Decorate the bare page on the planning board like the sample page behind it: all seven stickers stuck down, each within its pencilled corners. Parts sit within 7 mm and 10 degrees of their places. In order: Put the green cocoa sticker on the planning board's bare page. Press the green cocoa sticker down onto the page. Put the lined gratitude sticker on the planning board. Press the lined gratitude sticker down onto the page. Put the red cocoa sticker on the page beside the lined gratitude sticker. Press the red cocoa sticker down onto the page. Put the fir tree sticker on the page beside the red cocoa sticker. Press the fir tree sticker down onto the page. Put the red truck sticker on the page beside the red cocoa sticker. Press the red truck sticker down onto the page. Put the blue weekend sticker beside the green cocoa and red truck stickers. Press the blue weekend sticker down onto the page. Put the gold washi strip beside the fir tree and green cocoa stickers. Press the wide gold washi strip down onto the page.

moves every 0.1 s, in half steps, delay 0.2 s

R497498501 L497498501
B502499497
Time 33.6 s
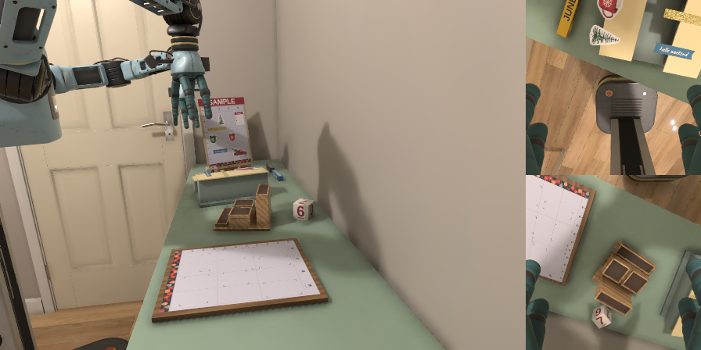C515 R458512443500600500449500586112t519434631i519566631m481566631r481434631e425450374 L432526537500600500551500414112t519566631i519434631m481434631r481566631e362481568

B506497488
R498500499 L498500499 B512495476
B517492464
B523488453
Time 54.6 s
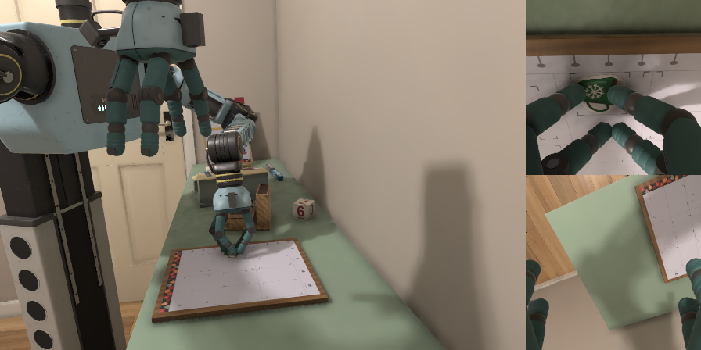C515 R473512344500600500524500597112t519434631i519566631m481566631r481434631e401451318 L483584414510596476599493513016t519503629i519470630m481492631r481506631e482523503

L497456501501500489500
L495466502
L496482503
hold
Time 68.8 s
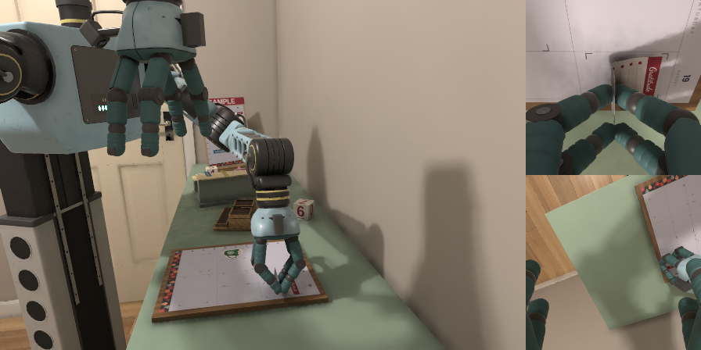C515 R473512344500600500524500597112t519434631i519566631m481566631r481434631e401450318 L505583376498596474599506513000t518505630i519493631m481496631r481507631e474524460

L502510505498500517500
hold
Lt501495499i500519490
hold
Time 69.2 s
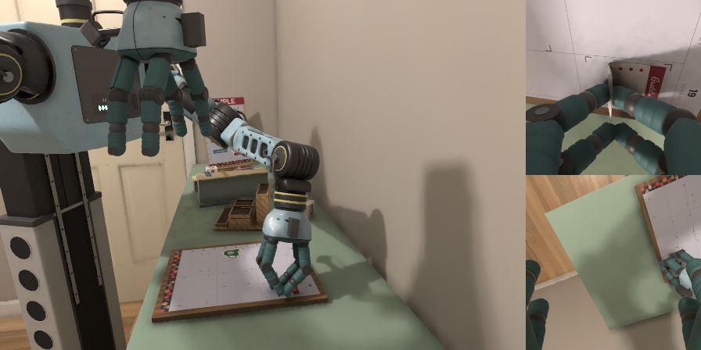C515 R473512344500600500524500597112t519434631i519566631m481566631r481434631e401450318 L506584376484595472597520512000t518503629i519491632m481496631r481507631e474521456

hold
Lt501496499i500520489
Lt500500499i500497500m500499500r500499500
Lt500500499m500500499r500499500
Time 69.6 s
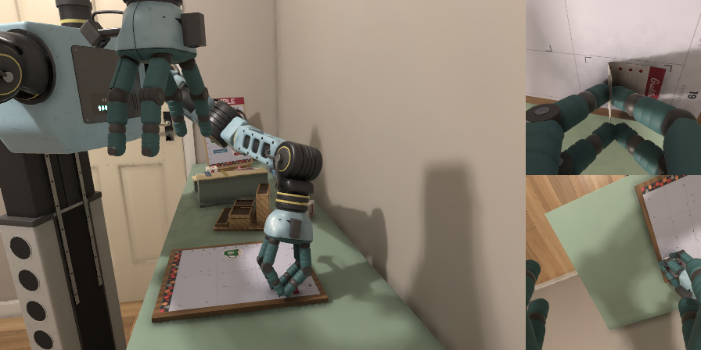C515 R473512344500600500524500597112t519434631i519566631m481566631r481434631e401450318 L506584376483595472597521512000t518503629i519491632m481496631r481507631e474520455

Lm500501500r500499500
Lt500500501i500497500
Lr500499499
Li500497499m500502499
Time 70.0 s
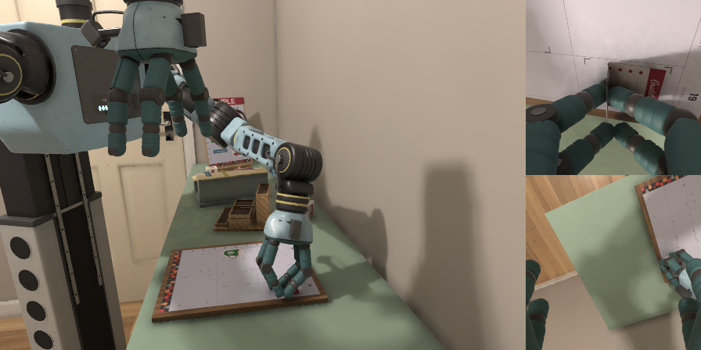C515 R473512344500600500524500597112t519434631i519566631m481566631r481434631e401450318 L506585377483595472597521512000t518503628i519489632m481494631r481508631e474521456

Li500497499
hold
hold
hold
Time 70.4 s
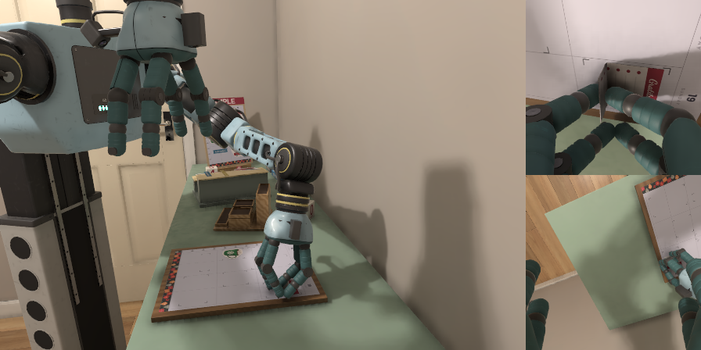C515 R473512344500600500524500597112t519434631i519566631m481566631r481434631e401450318 L506585377483595472597521512000t518501628i519485632m481494631r481508631e474521456

Li500494501
Li500493501
hold
Li500493501
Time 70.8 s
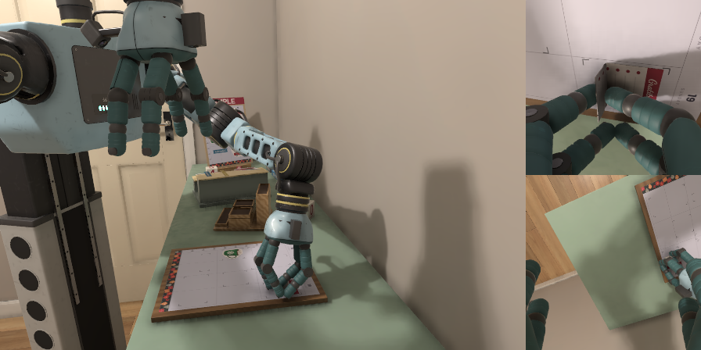C515 R473512344500600500524500597112t519434631i519566631m481566631r481434631e401450318 L506585377483595472597521512002t518501628i519482632m481494631r481508631e474521456

Li500493501
Li500493501
hold
Li500495500
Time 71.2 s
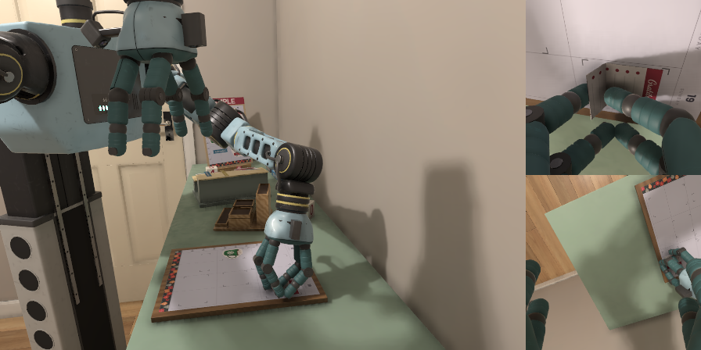C515 R473512344500600500524500597112t519434631i519566631m481566631r481434631e401450318 L506585377483595472597521512007t517500628i519477633m481494631r481508631e474521456

hold
Li500496499
Li500496499
Li500496500
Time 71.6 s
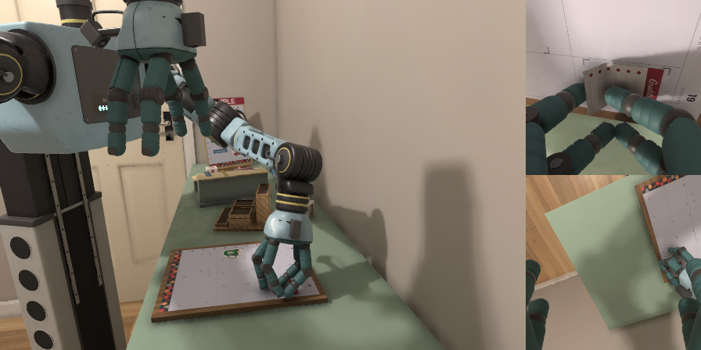C515 R473512344500600500524500597112t519434631i519566631m481566631r481434631e401450318 L506585377483595472597521512013t518501628i519472633m481494631r481508631e474521456

Li500495500
Li500495500
L497496501499500497500
L497488501501500494500i500498500
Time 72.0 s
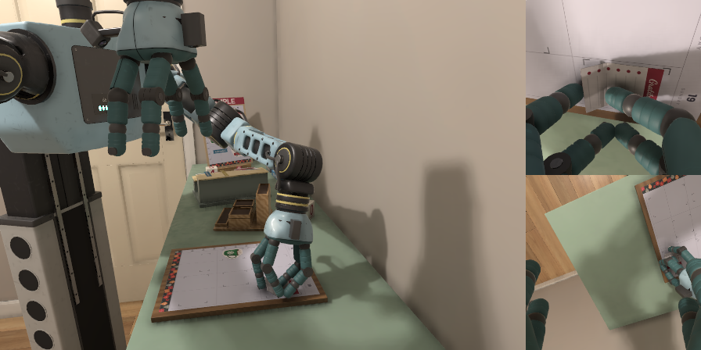C515 R473512344500600500524500597112t519434631i519566631m481566631r481434631e401450318 L506585377483595472597521512018t518501628i519467632m481494631r481508631e474521456

L504484502500500491500
L515486505501500489500
L525496508501500489500i500500499
L527506509501500489500
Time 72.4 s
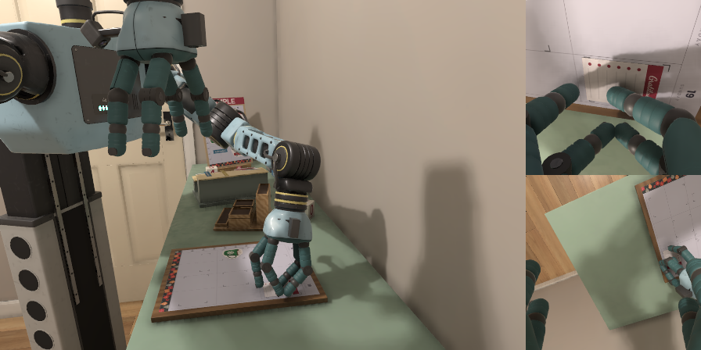C515 R473512344500600500524500597112t519434631i519566631m481566631r481434631e401450318 L506583376486595473598518513021t518503629i519465632m481494631r481508631e474521457

L520510505
L509512504500500496500
L503510504500500496500
L498506504501500494500
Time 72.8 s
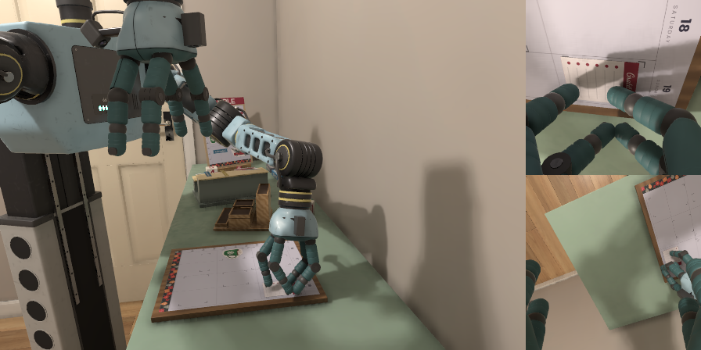C515 R473512344500600500524500597112t519434631i519566631m481566631r481434631e401450318 L510584377491596473598513513021t518503629i519465632m481494631r481508631e474520456

L496504503503500486500
L495502502504500473500
L492498503503500466500
L492498503501500470500i500499500
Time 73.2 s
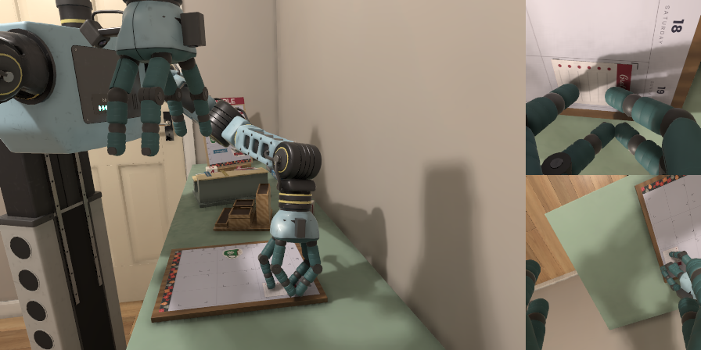C515 R473512344500600500524500597112t519434631i519566631m481566631r481434631e401450318 L511585377496596474599508512020t518501628i519465631m481494631r481508631e475521458

L492498503502500479500
L495494502500500487500
L496482503501500489500
L496464503501500489500
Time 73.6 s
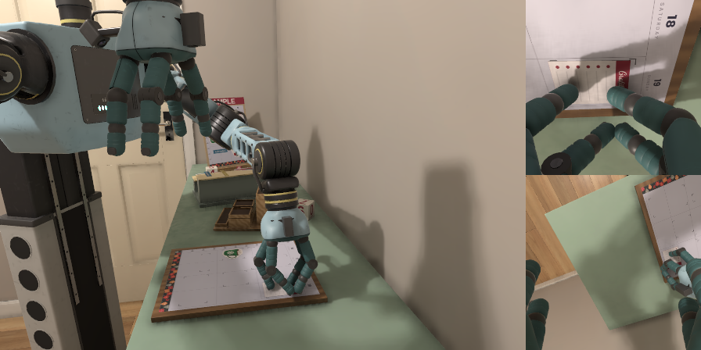C515 R473512344500600500524500597112t519434631i519566631m481566631r481434631e401450318 L510583377510596475599493512022t518503629i519465631m481494631r481508631e475523461

L496454503501500489500
hold
L496482503
hold
